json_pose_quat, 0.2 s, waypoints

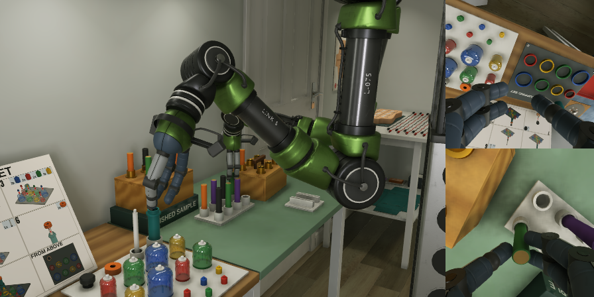R 508 -255 101, 0 0 -100, -51 86 0, 12, tips 0 -16 145, 12 13 147, -12 13 147. L 362 450 285, 27 8 -96, -10 99 5, 25, tips 0 21 145, 12 -21 146, -12 -20 146. Base. Camera -18 1077 554, 37 -89 -25, -92 -39 0
{"right": {"position": [0.508, -0.255, 0.101], "rotation": [0.001, -0.267, 0.964, 0.000], "gripper": 0.012, "thumb": [0.000, -0.016, 0.145], "index": [0.012, 0.013, 0.147], "middle": [-0.012, 0.013, 0.147]}, "left": {"position": [0.362, 0.450, 0.285], "rotation": [0.136, -0.046, 0.989, 0.033], "gripper": 0.025, "thumb": [0.000, 0.021, 0.145], "index": [0.012, -0.021, 0.146], "middle": [-0.012, -0.020, 0.146]}, "base": [0.000, 0.000, 0.000]}

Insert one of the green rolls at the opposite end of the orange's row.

{"right": {"rotation": [0.001, -0.265, 0.964, 0.000], "gripper": 0.008, "thumb": [0.000, -0.017, 0.145], "index": [0.012, 0.012, 0.147], "middle": [-0.012, 0.008, 0.147]}, "left": {"gripper": 0.024, "thumb": [0.000, 0.022, 0.145]}}
